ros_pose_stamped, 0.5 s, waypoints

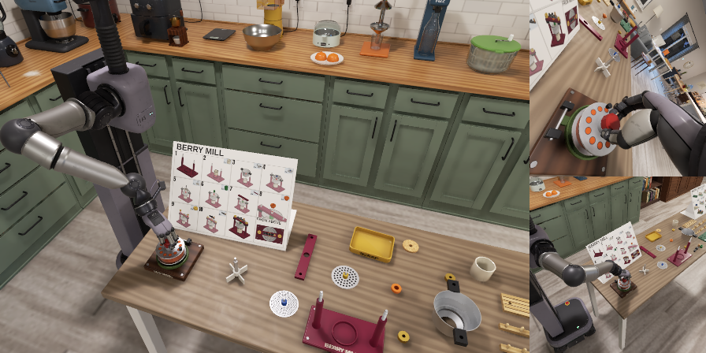R 454 -329 95, 0 -1 -100, 96 -27 0, 23, tips 13 21 104, 21 56 105, 5 57 105, -8 36 46. Base. Camera 1037 -806 921, -36 68 -64, 89 46 -1
pose: {position: {x: 0.4541, y: -0.3293, z: 0.0947}, orientation: {x: 0.797, y: 0.605, z: -0.001, w: 0.003}}
gripper: {position: 0.0232}
thumb: {thumb_x: 0.0135, thumb_y: 0.0206, thumb_z: 0.1044}
index: {index_x: 0.0206, index_y: 0.0561, index_z: 0.1051}
middle: {middle_x: 0.0051, middle_y: 0.0568, middle_z: 0.1049}
ring: {ring_x: -0.0083, ring_y: 0.0358, ring_z: 0.0465}
base: {forward: 0.0000, left: 0.0000, turn_left: 0.000}

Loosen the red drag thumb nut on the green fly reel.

pose: {position: {x: 0.4539, y: -0.3301, z: 0.0951}, orientation: {x: 0.878, y: 0.479, z: 0.000, w: 0.001}}
gripper: {position: 0.0311}
thumb: {thumb_x: 0.0135, thumb_y: 0.0159, thumb_z: 0.1044}
index: {index_x: 0.0206, index_y: 0.0606, index_z: 0.1053}
middle: {middle_x: 0.0054, middle_y: 0.0618, middle_z: 0.1052}
ring: {ring_x: -0.0083, ring_y: 0.0359, ring_z: 0.0464}
